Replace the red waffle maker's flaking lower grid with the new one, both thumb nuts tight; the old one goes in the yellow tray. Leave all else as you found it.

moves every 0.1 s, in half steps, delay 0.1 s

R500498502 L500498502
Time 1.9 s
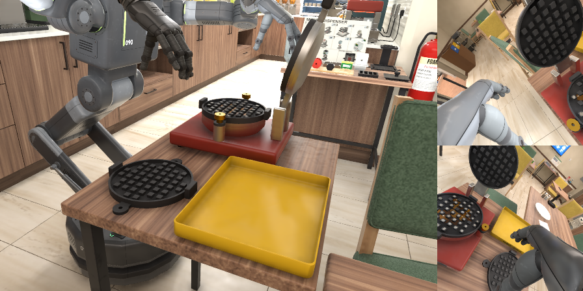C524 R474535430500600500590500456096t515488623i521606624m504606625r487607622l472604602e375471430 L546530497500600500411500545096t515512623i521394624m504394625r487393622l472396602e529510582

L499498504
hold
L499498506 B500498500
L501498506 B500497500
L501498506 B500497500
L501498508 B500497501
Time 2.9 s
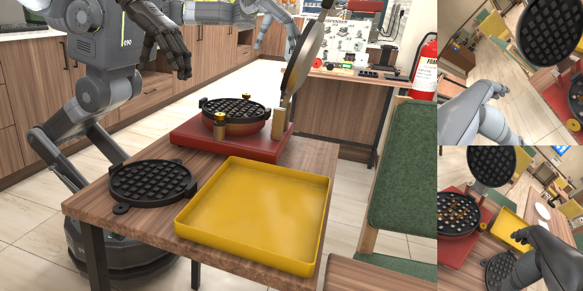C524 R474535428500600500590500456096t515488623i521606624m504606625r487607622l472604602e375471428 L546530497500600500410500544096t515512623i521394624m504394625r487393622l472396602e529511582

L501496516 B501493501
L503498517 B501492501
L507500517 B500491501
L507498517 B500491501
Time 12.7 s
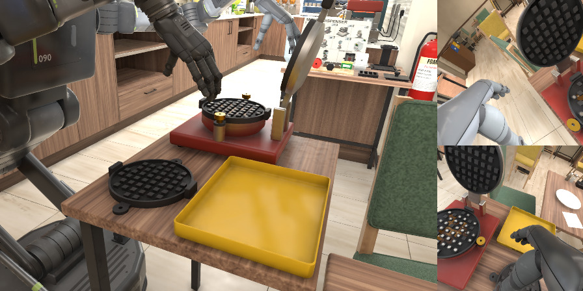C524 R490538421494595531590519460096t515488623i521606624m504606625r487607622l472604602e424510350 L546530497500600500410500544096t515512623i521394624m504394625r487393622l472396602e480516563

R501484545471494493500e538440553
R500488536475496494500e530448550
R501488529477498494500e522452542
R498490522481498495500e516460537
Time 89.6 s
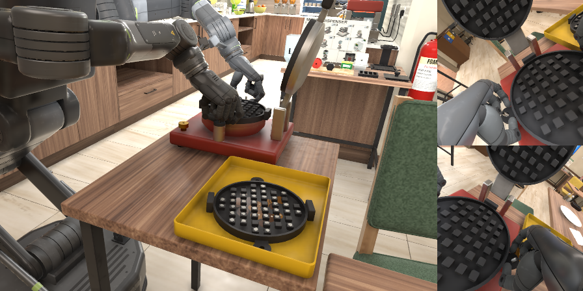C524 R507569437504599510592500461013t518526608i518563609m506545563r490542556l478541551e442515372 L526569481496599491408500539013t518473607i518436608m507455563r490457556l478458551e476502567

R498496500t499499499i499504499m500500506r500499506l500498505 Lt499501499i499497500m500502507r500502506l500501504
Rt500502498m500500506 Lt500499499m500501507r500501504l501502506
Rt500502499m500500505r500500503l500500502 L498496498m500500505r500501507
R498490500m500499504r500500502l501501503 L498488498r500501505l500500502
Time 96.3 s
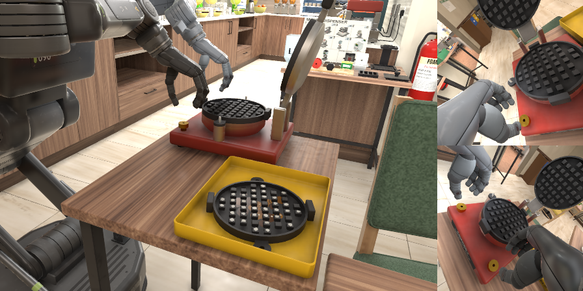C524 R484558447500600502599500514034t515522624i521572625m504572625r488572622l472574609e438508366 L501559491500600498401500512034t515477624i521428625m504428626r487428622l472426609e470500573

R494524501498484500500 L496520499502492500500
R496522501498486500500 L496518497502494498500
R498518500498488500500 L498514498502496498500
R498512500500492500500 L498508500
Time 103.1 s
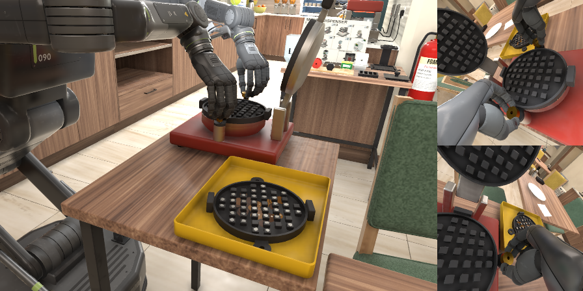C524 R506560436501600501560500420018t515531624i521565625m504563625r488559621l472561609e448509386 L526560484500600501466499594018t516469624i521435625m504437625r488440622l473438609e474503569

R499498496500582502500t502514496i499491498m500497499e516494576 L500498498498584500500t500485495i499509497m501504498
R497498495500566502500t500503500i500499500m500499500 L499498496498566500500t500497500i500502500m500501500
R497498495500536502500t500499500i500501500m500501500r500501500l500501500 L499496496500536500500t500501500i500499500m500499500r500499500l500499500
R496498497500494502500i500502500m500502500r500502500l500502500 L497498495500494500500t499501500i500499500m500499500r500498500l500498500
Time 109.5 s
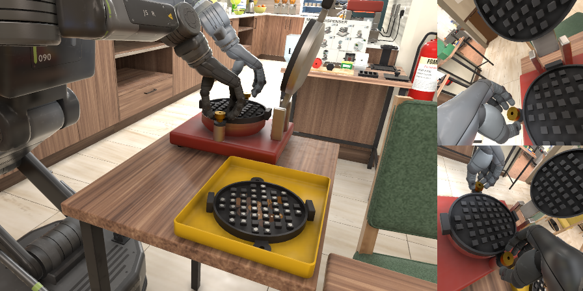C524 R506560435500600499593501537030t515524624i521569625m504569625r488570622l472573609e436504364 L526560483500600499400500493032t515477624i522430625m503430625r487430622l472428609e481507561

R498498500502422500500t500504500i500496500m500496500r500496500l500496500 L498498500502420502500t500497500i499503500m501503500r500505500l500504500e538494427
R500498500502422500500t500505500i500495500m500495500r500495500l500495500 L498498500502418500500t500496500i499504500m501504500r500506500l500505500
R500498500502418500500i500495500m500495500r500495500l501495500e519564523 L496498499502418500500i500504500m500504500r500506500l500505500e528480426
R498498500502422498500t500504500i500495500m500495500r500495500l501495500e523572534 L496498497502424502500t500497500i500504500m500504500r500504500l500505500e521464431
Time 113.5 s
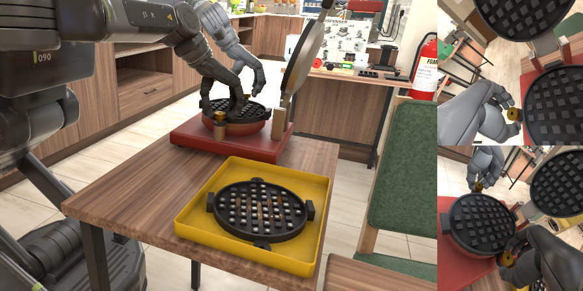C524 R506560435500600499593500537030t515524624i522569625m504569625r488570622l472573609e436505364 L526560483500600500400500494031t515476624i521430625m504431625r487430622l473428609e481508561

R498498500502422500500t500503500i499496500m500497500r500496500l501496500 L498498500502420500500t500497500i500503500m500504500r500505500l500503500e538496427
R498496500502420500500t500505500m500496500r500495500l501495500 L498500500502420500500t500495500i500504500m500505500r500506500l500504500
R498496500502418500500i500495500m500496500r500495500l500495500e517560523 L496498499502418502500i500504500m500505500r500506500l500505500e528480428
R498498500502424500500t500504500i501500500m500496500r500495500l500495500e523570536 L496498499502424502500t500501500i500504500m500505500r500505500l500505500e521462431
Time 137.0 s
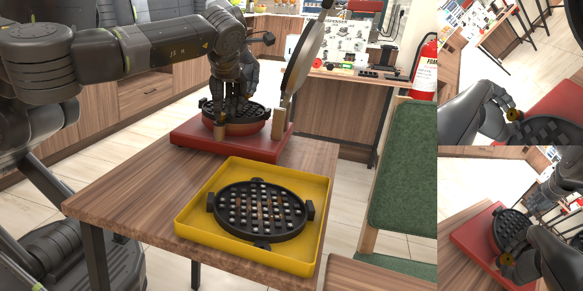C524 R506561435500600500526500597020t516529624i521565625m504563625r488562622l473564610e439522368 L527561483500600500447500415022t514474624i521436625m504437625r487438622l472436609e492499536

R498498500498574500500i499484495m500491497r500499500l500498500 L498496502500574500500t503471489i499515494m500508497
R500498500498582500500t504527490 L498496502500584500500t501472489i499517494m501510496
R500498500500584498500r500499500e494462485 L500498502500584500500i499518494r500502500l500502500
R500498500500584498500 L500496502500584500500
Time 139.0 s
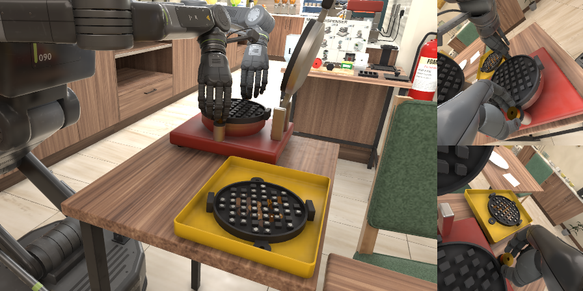C524 R506561435500600500513500401022t513528624i522565625m504564625r488560622l473562610e451510401 L526561483500600500517500599021t517472625i521434625m504436625r487442621l472440609e480511562

R496498499500426500500t501497499i500504500m500504500r500505500l500505500 L498498500500426498500t499503500i500496500m500496500r500495500l500495500
R496498499500416500500t500497499 L498498500500416500500t499504500i500494500m500495500r500490500l500490500
R496498499502414500500e477486427 L498498498500416500500r500491500l500491500
R496498499502416500500t500499500m500501500r500505500l500505500 L498498498500416500500i499496500
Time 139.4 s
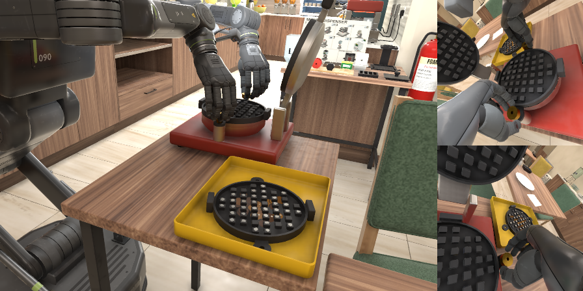C524 R506561435500600499557499418029t515525623i522569625m504568625r488565622l473567610e449506389 L526561484500600500470500595028t516475625i521431625m504432625r487436621l472434609e475510569

R498498500502418500500t500500501m500501500r500505500l500505500e471494430 L496498497500416500500i499497500
R498498500502416500500m500501500 L498498500500414500500
R498498498500414500500e466502436 L500496498500412500500i500502500
R498498498502410498500 L500496498500410500500
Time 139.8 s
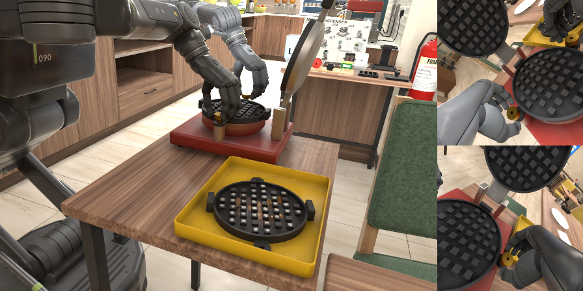C524 R506561435499600500594500467030t515524624i522569625m504569625r488570622l473572610e443505374 L526561484500600500420499560033t515477625i521427625m504430625r487430621l472428609e474509570

R498496500502406498500e466506446 L498496498500406498500i500503500
R498498500502410500500m500501500 L498498500502408498500t500499500
R498496498502416500500e482510475 L498498500502414500500
R498498500502418500500 L498498500502416502500
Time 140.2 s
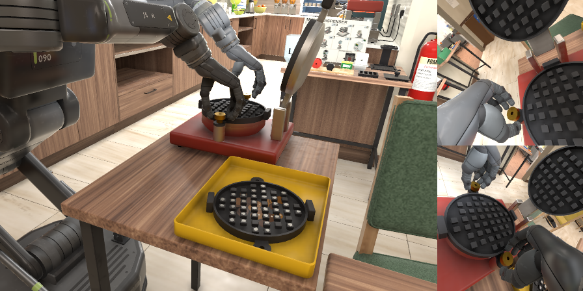C524 R506561435500600499595501532030t515524624i522569625m504569625r488570622l473572610e436506363 L526561483500600500400500499032t515477625i521430625m504430625r487430621l472428609e482508560

R498496500502420500500t500505500i499496500m500496500r500495500l500496500 L498498500502418500500t500495500i500504500m500505500r500505500l501505500
R498498500502420500500 L496498499502418500500t500495500
R500498500502420498500t500505500i500496500m500496500r500495500l500495500e519566523 L496498497502420502500t500495500i500504500m500506500r500505500l500505500e528482428
R498498500502426498500t500504500i500501500m500496500r500495500l500495500e523572536 L498500498502426502500t501500500i500504500m500505500r500505500l500504500e521462434
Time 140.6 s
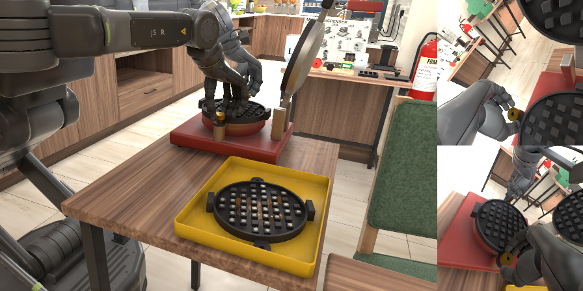C524 R506561435499600500561501579025t515527624i521567625m504567625r488567622l473569610e436512362 L526561484500600500418500442025t515474625i521433625m504434626r487433622l473432609e489508546

R496500497500438500500t500499500i500501500m500496500 L498498500502438500500i500505500e513460443
R498498500500472500500t501506498i500496499m500499500r500497500l500496500 L498498500502472500500t502491498i500503499m500501499r500504500l500504500e503460470
R498498502500514500500t501517495i500489498m500497499 L496498499500514502500t502478494i500507498m500504498e494464497
R496498499498550500500t501518495i500490498 L496498499500550502500t503468488i500512495m501507496
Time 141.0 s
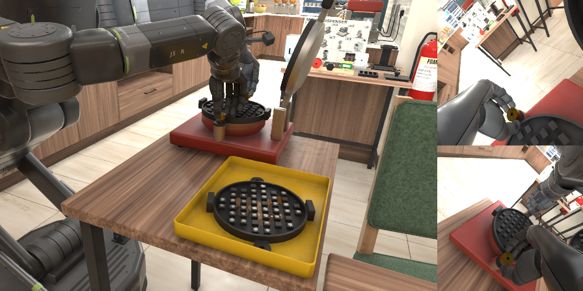C524 R506561435499600500525500597022t515528624i521566625m504564625r488562622l472564610e439522368 L526561483500600500448500415022t514473625i521437625m504437626r487439622l472436609e492500536

R496496499498570500500t502520494i499490497m500497498 L498498502500570500500t502469488i499514495l500501500e482492552
R498498500500580500500t504520493i499488496m500495498 L498498502500580500500i499516494m501510496r500502500l500502500
R500498500500584498500t504522492i499486495m500494497e488460484 L500498502500584500500
R500496500500584498500t504525490i499484495m501493497 L500498502500584500500
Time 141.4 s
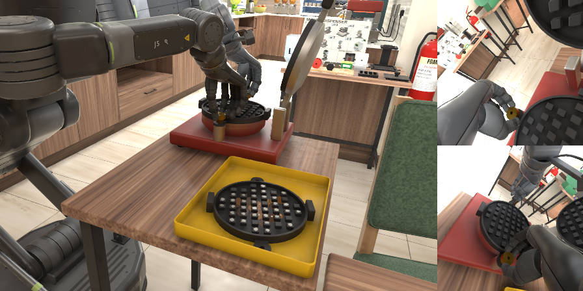C524 R506561435499600500565501576019t514531624i521566625m504564625r488561622l472563610e435518362 L526561483500600500416500446018t516469624i521436625m504437625r487440622l472439609e488497545

R500496500500584500500t504527489i499483494 L500496502500584498500t500473489i499515495
R500498500500590500500t504528488i499482494m501492497r500498500l500499500 L500498502500590500500t500474490m500509497
R500498500500596500500e529478543 L500498502500596500500t500476491i499513496
R500496500500594500500i498482494 L500496502500596498500t499477492m500508497
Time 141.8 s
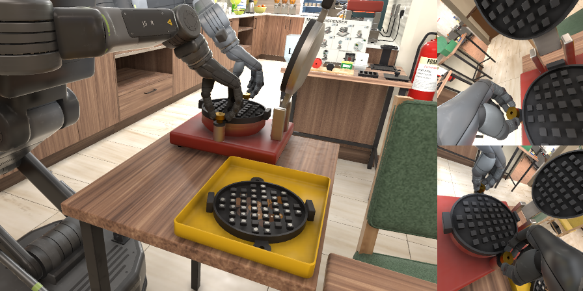C524 R505561435500600500597500524018t515532624i522565625m504564624r488561622l472562610e436511364 L526561483499600501400499506018t515469624i521436625m504437625r487442621l472440609e481500560

R502496498500588500500 L500498502498590500500t499478492i500512496m501508497
R500498498498584500500e536492567 L502498502498584500500t499480493
R501498496498582502500t506528489i498484495 L502498502500580500500t499481493
R501496496500580502500 L502498500500578498500i499511497
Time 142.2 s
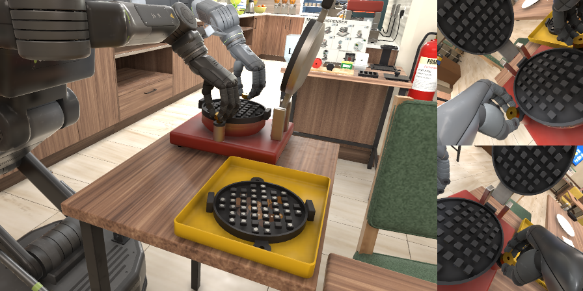C524 R506561436501600501592500461018t514531624i522564625m504563624r488559622l472562610e443509375 L526561483499600501424499565018t515469624i522436625m504437625r487442621l472440609e474503570

R499496496500580502500t506527490m500493498 L502496500498578500500
R499498496498582502500t506526490i499485495m500494498e524506575 L500496500498582500500t499478492i499512496e517526484
R499498496498586502500t506524491i499486495e522498578 L500498500498586500500t497476492i499514496e527540472
R497498495500582502500t504514496i499493498m500496499e516490574 L498498500500582500500t497487496i500508498m500504498e532540465
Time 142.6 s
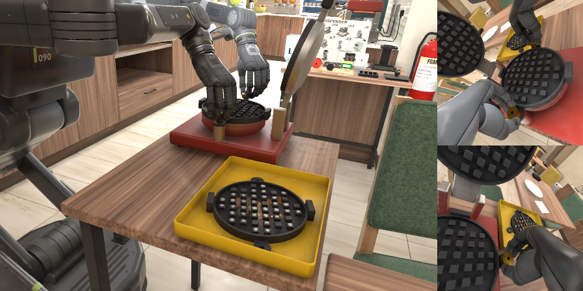C524 R506561436501600500556500417018t513530624i522564625m504564625r488559622l472562610e449510389 L526561484500600501472499596018t518470624i521435625m504438625r487442621l472440609e475507569

R497498495500568502500t502501500i499500500m500499500 L498498498500568500500t498499500i500501500m500501500
R494496497500546502500t504499500i499502500m500500499r500501500l500501500 L496498497500546500500t497502500i501500500m500499500r500499500l500499500
R496498497500522502500t505499500i500503500m500502500r500502500l500502500 L494498497500524500500t496502500i500499500m501497500r500498500l500498500
R496498499t504499500i500503500m500503500r500503500l500503500 L496498499t498501500m500497500r500497500l500497500
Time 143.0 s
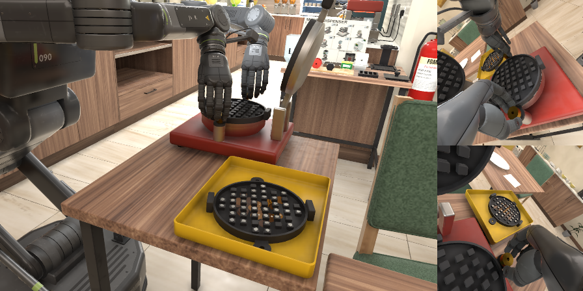C524 R506561435501600500511500401021t509528624i522565625m504563625r488559622l472562610e452510401 L526561483500600500519500598021t519472625i521434626m504438625r487442622l472440609e481512562

Rt502499500i500503500m500504500r500503500l500503500 Lt499502500i500497500m500497500r500497500l500497500
Rt502496500i500504500m500505500r500509500l500509500 Lt498504500i500495500m500495500r500492500l500492500
Rt503496500i500502500m500503500 Li500494500r500491500l500491500
Rt502498500i499501500 Li500499500m500497500
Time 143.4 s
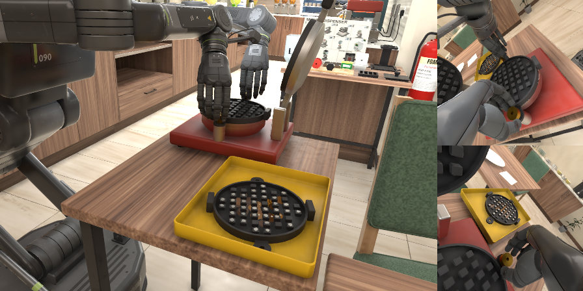C524 R506561435500600499508499400028t513525624i522569625m504568625r488564622l472567610e452510402 L526561483500600500522500597027t517474625i521431626m504433625r487437621l472435609e481512561

R496498499500498500500 L496496499500498500500
R496498499500482500500t500501500e498490489 L496496499500482500500t499500500i500502500
R498498498502464500500 L498498500500462498500
R498496498502440498500 L498496500500440498500
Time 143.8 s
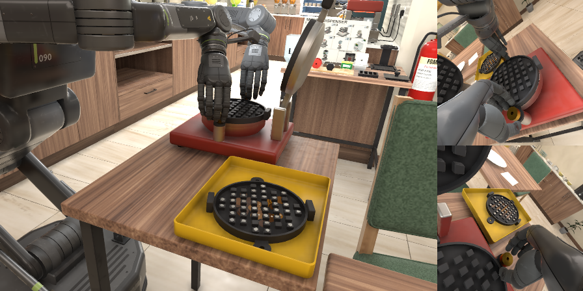C524 R506561435500600499513499401031t515523624i521570625m504569625r488570622l472572610e452509401 L526561483500600500518500598031t516476625i521430626m504430625r487430622l472428609e481512562

R496498499500422498500 L498498500500424500500
R496498499500414500500e481480432 L498498500500414500500
R498498500500416500500 L498496500500414500500i499503499
R500496500502418500500 L500498502500416500500
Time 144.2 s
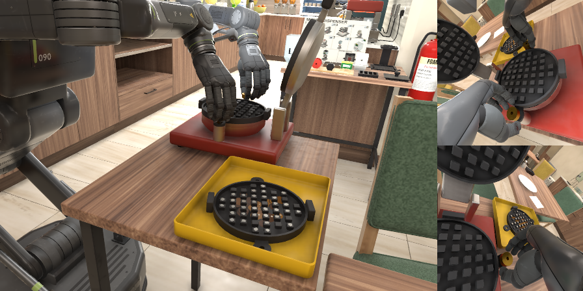C524 R506561435500600500560500420031t515524624i521570625m504569625r488570622l472572610e448506388 L526561483500600501467499594033t515476625i522427626m504430625r487430622l472428609e475511569

R498498500502418500500 L504498503500416498500i498505499
R500498500500416500500e467500430 L507498507500412498500i497506499
R500500500500412500500 L511498510502408498500i496506499
R500498500502410500500e464508437 L514498514504402499500i494506499
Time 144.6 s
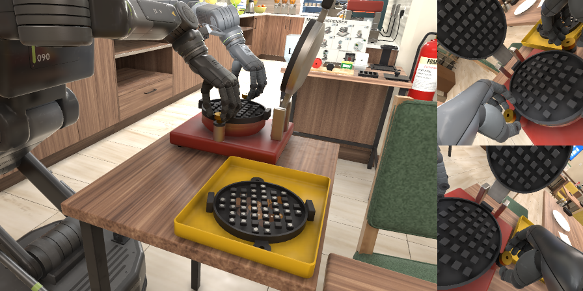C524 R505561435500600500595500470031t515524624i521570625m504569625r488570622l472572610e442505374 L524561481499600499420499560032t515476625i525428626m504430625r487430622l472428609e475510569

R500498502502408500500e464502446 L517498519505398497500
R499498504502410498500 L518496527505400497500i493502499
R501498506502416500500 L510498524502408498500t504499500i496499500e539488437
R500498502502420500500r500499500 L497498506502414500500t501498500i501499501m500501500l500501500
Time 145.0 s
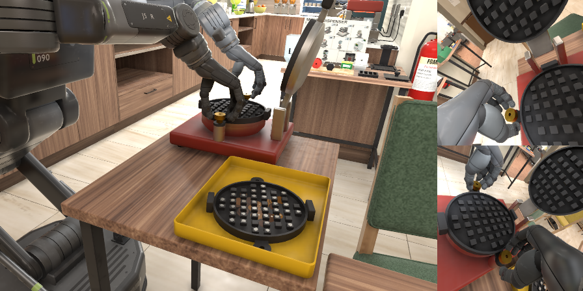C524 R506561435500600500594500535031t515524624i521570625m504569625r488570622l472572610e436506363 L526561483500600499400500497030t514477625i520434625m504430625r487430622l472428609e482508560

R499496496502422498500t500505500i500496500m500496500r500495500l500495500 L495496495504418501500t500494500i502503501m500505500r500505500l500505500
R497498493502420498500 L495498493504418503500t500499500m500505500e535494425
R498496498500418500500i500495500m500496500r500495500l500495500e520564528 L496498497502418502500i501505500m500505500r500505500l500505500e526476425
R498498502500426500500t500504500i501500500m500496500r500496500l500495500e526566541 L498498500502428500500t504496499i500503499m500501499r500506500l500506500e519462434
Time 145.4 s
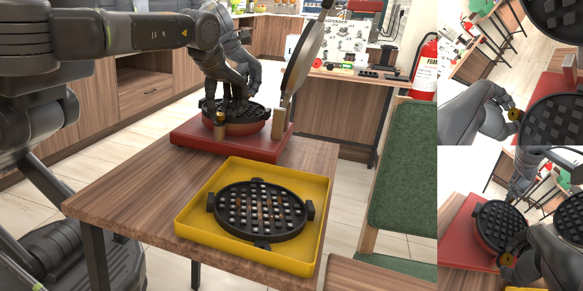C524 R506561435500600500559500581025t515527624i521567625m504566625r488566622l472569610e436513362 L526561484500600499420500441024t512473624i521435626m504434625r487434622l472432609e489507546

R496500501500442500500t500499500m500496501 L496498499502444500500t503481495i499509497m500503498r500506500l500506500e513464443
R496496499500478498500t500510498i500494499m500499500r500497500l500497500 L496496499502478500500t504469489i499515494m500506497e502464472
R496498499500516500500t501522493i499487497m500497498 L496496501502514500500t504472490i499516494e494468501
R496498499498550500500t501524491i499487496m500496497 L495496503502548500500t505474491
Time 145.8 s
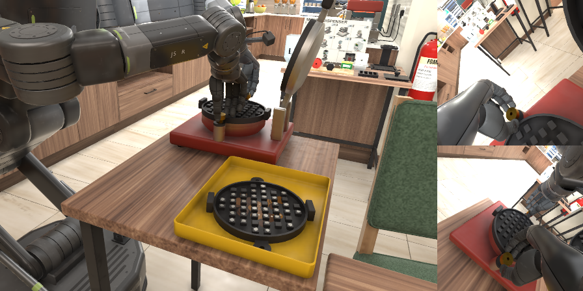C524 R506561435500600500524500597021t516528624i521566625m504563626r488562622l472564610e439522368 L526561483500600500447500415019t513471624i521437625m504436624r487440622l472439609e492499536

R498498500498574500500t502524491i499485495m500493497r500498500l500498500 L497496504500572502500t505472489i499518494m501507498e479486555
R500498500500586498500t504522492m501492497r500498500 L498498502500586502500t503469486i499520492m501507497
R502496498500586498500t507524491i498485495m501491497 L500498502500588500500t500470487m501505498
R502496498500572500500 L500496500500574498500t498472489i498519493
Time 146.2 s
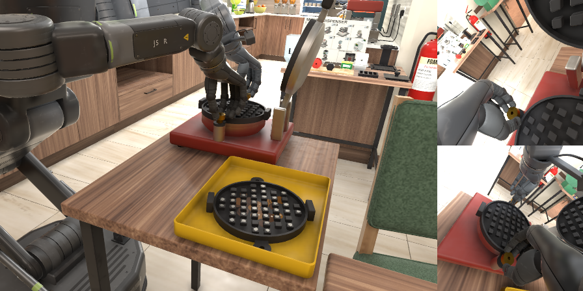C524 R505561435500600500566500575018t512531624i522564625m504565625r488560622l472562610e435517362 L526561483499600500415499447017t518469624i522436626m504438624r487441622l472439609e488496545

R502496498500552500500 L500496500500554498500t497474490
R502496498500530500500t507527490i499484495m500491497 L500496500500530500500t497476491i498517494m500504499
Rt508529489i499484495 L500496500500514500500t496478492i499516495m500503499
R501496496500504500500 Lt495479493
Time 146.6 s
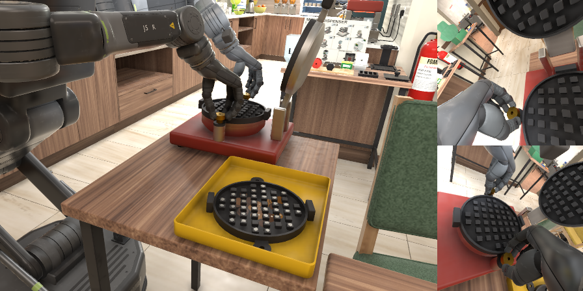C524 R505561436500600500589500545018t512531624i522564625m504564625r488559622l472561610e435514362 L526561483500600500401500483018t518470624i522436626m504438624r487441622l472439609e483498555

Rt509526490i498486495 Lt495481493i499515495
Rt509523492i498488496m500493497 Lt495482494i498514495m501502499
Rt508520493i498489496 Lt494482494
R501498496500514500500t508519494i498490497m500494498 L500496502500514500500t495480493
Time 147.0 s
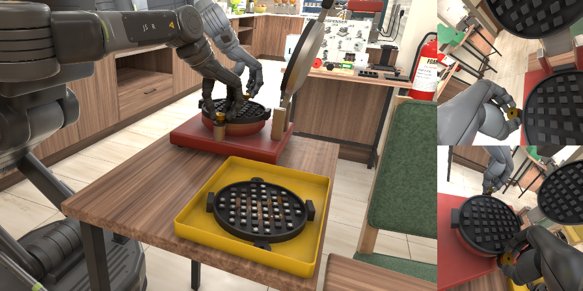C524 R506561435500600500590500544018t513531624i522564625m504564625r488559622l472561610e435513362 L526561483500600500401500485018t518470624i521436626m504438624r487441622l472439609e483498556

R500498498500528500500 L500496502500528500500t495478492i500515495m500503499
R500498498500536500500 L500496502500536498500t495476491i500516494m500504498
R500498498500538500500 L500496502500538498500t495475490i499517494
R501498496498528500500 L500496502500528498500i499517494
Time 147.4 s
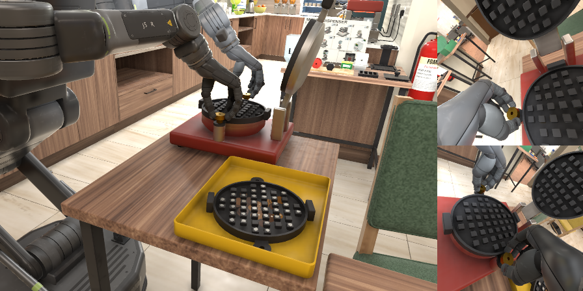C524 R506561435500600501596500529019t514530624i522564625m503564625r488559622l472561610e436513363 L526561483500600500400500500018t517470624i522436626m504438624r487441622l472439609e481500559

Lt495474490
Li499518493m501505498
L500496500502502500500
Rt509520494 Lt493475490m501504498
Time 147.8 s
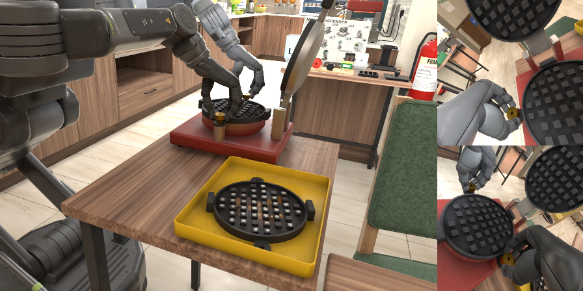C524 R506561436501600500598499518019t513530624i522564625m503564625r488559622l472561610e437513364 L526561483500600500401500512018t517470624i521436626m504438624r487441622l472439609e480501562

hold
R501498496500504500500 L500496502500504498500
R501498496500516500500 L500496502500514498500
R499498496500530502500 L500496502500530500500t493474489m501505498
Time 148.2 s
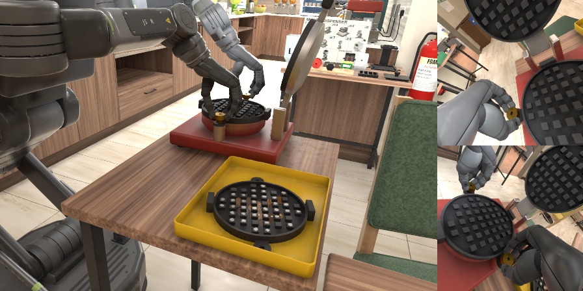C524 R506561436501600500598499518019t513530624i522564625m503564625r488559622l472561610e437513364 L526561483500600500401500512018t517470624i520436625m504437624r487441622l472439609e480500562

R499498496500538502500 L500496502500538500500
R499498494500540500500t510519494 L500496502500538498500
R498498498500528500500m501495498e512492516 L500496500500528498500t491473489i500520493
Rt510518494m501498499
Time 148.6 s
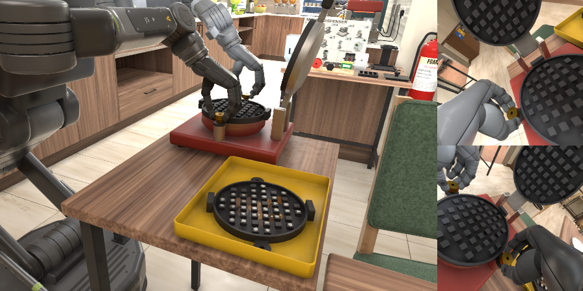C524 R506561435501600501600499495018t514530624i521564626m503562625r488559622l472561610e439512368 L526561483500600500406500534018t517470624i520436625m504437624r487441622l472439609e477502566

hold
Ri499490497m500498499 Lt490474489i500519493
Rt509516495i499491497 L500496500502504498500
Rt504507499i499496499m500499500 L500496500502516498500t490475490i499518494
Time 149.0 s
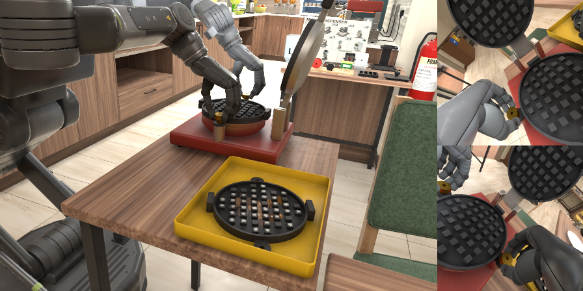C524 R506561435501600500599499490019t514529624i521565626m504562625r488559622l472561610e440511368 L526561483500600500408500538018t517470624i521436626m504437624r487441622l472439609e476503567

Rt500499500i500501500m500501500 L502496500500532500500e490496511
Rt500499500r500501500l500501500 L502496500500540500500
Rt501499500i500502500m500502500r500503500l500503500 L500496500500540498500t490476490m501504499
Rt501499500i500502500m500503500r500504500l500504500 L498496498500528498500t499479492i500518494m500503499
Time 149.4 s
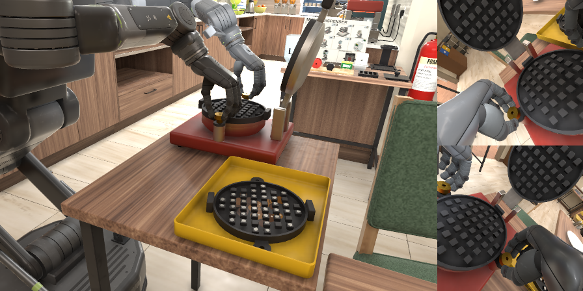C524 R506561435501600500599499490022t513527625i521566626m504563625r488559622l472561610e440511369 L526561484500600500415499553017t509469623i521435626m504438624r487441622l472439609e475502569

Rt501496500i500505500m500505500r500506500l500506500 Lt515483495i499516495m499504499r500502500l500501500
Rt502496500i500503500m500505501r500509500l500509500 L490498498t514494500i499513496m499502500r500503500l500503500
Lt513499502
Rt501500500 L490500498500502502500t511503503i500511497m500502500r500503500l500503500
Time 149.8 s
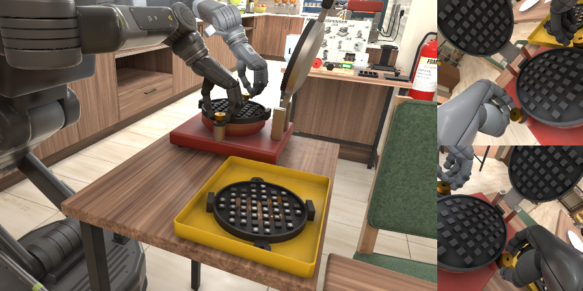C524 R506561435500600500599500490030t514523625i521570626m504568625r488566622l472569610e440511369 L527561484501600500422500563000t505451617i521438626m504440624r487442622l472440609e474503570

Rm500501500 Lt510507505i500509498m500501500
Lt510510505i499507498
Lt510511505i499506498m500500501
Lt510512505i499505498m500499500
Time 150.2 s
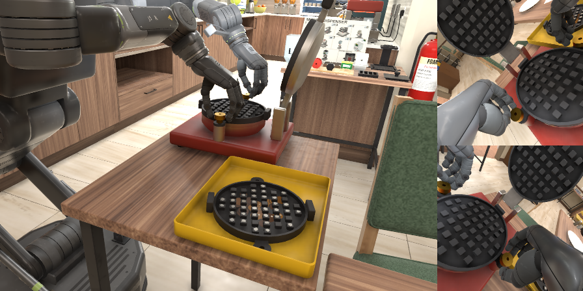C524 R506561435500600500599500490031t515523625i521570626m504570625r488570622l472573610e440511369 L528560484501600500423501563000t505452618i521439626m504440625r487445622l472443609e474503570

Lt510513506i500504499
Lm500499500
Lt509514506
Rt500497500i500503500m500504500r500503500l501503500 Lt508514506i500503499r500499500l500499500
Rt500496500i500504500m500505500r500504500l501504500 Lt507519506i500497499m500495500r500492501l500493501
R496496497 Lt506525506i500490499m500490500r500484500l499488501
Lt507528506i500488500m500488500r500487500l500486500
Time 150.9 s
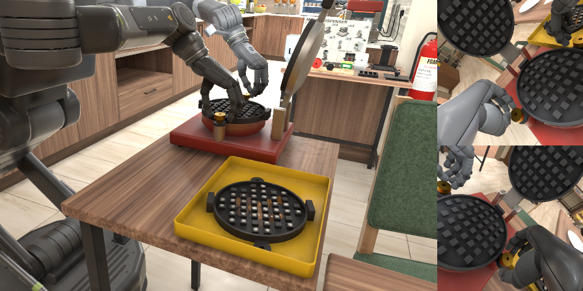C524 R506561435500600500599500490038t515521625i521573626m504574626r488574622l473576610e440511369 L528560484501600500423501563003t505455619i521437625m504436625r487440622l472439610e474503570

L488506498t509526505r500489499
Lt511521503r500493500l501492499
Lt505507501i500498500
R498498500 Lt501499500
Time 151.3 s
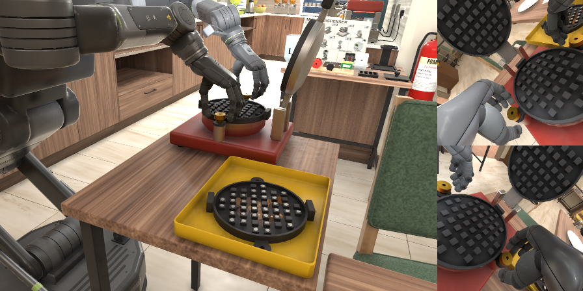C524 R506561435500600500599500490040t515520625i521574626m504575626r488574622l473577610e440511369 L526561483500600500423500563043t516484624i521426626m504426625r487426622l472425609e474503570

Lt499496500
Ll500499500
Lt499498500
R498496500 L498496500
R498494500 L498492500
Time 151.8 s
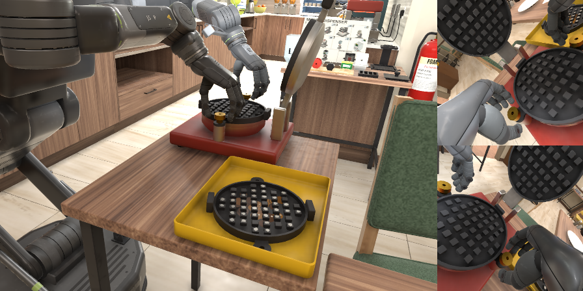C524 R506561435500600500599500490040t515520625i521574626m504575626r488574622l473577610e440511369 L526561483500600500423500563041t516481625i521425626m504426625r487425622l472423609e474503570

R498486500 L498486500
R496478499 L496478499
R496468499 L496468499
R496456497t500497500i500503500m500502500r500503500l500503500 L496456499t500504500i500496500m500496500r500496500l500496500
